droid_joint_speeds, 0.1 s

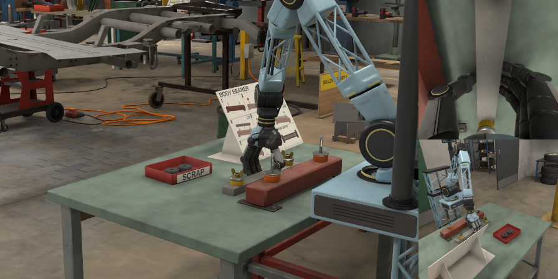R joints -7 30 -31 125 32 31 -44, 563 -167 25, 4 0 -100, 100 -6 4, 44, tips 0 -34 175, 30 33 178, 0 33 178, -30 34 178. Torso joints 438. Base. Camera -617 1790 727, 57 -79 -25, -81 -59 0

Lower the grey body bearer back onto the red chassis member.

[-0.10, -0.11, -0.11, -0.04, -0.15, 0.14, 0.13, 0.81, 0.000, 0.000, 0.000, 0.000, 0.000, 0.000, 0.000, 0.000, 0.000, 0.000, 0.000, 0.000, 0.000, 0.000, 0.000, 0.00]
